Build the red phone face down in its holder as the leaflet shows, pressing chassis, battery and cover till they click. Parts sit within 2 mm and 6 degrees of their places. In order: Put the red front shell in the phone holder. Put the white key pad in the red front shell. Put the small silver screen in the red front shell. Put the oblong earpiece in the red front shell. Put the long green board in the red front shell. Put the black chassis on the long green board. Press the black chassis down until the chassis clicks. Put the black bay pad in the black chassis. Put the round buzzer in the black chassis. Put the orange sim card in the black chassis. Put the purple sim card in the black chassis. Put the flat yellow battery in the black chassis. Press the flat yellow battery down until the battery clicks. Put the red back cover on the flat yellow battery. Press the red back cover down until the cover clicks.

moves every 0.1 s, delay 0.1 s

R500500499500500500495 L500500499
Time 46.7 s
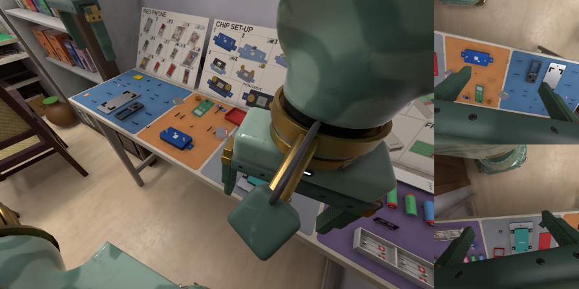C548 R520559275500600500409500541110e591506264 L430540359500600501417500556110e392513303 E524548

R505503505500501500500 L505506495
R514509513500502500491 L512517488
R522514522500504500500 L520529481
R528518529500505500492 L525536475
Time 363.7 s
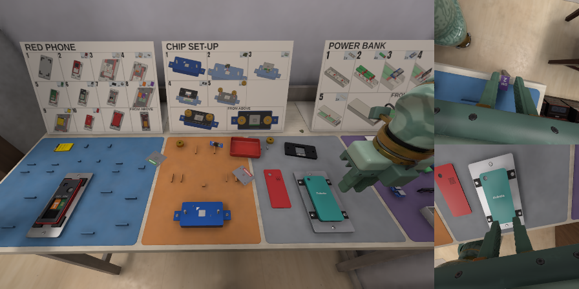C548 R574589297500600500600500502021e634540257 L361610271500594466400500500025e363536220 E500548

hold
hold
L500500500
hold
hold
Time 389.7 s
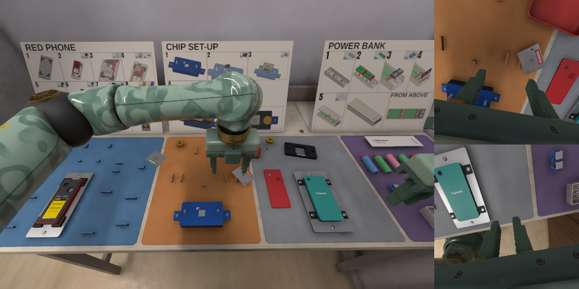C548 R596589289500600500600500502021e640539232 L512597315499600499600501501068e438547305 E500548

L553499494
L551501494
L547507495
L540514496
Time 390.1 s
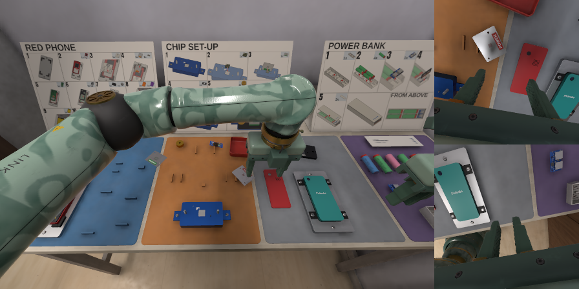C548 R596589289500600500600500502021e640539232 L534598312499600499600501501068e460546303 E500548

L526519497501501499500
L511520499
L502513500
hold
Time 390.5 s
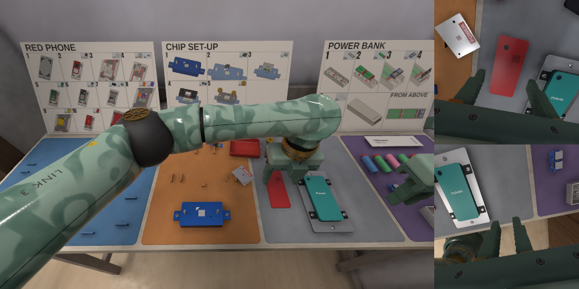C548 R596589289500600500600500502021e640539232 L543605311499600500600501500068e472551298 E500548

hold
hold
L500509500500499499492
L500517499
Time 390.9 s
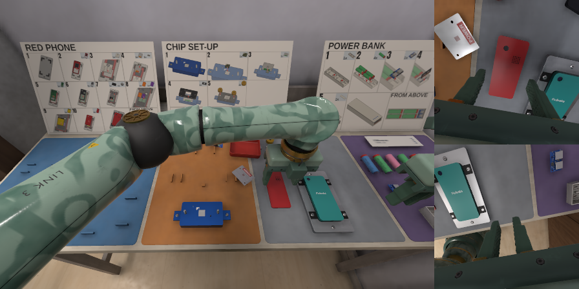C548 R596589289500600500600500502021e640539232 L544606311500600500600500500065e472552298 E500548

L499519499500499500500
L499515499
L500508499
hold
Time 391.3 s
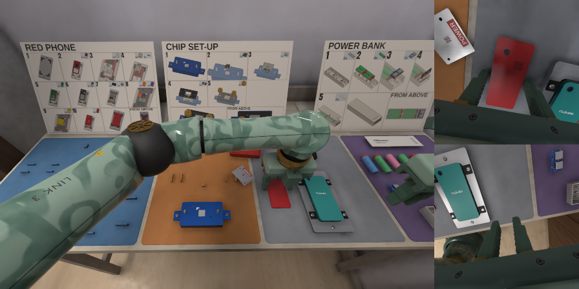C548 R596589289500600500600500502021e640539232 L543613311500600500600500501060e472556298 E500548

hold
hold
L500500500500500500489
hold
hold
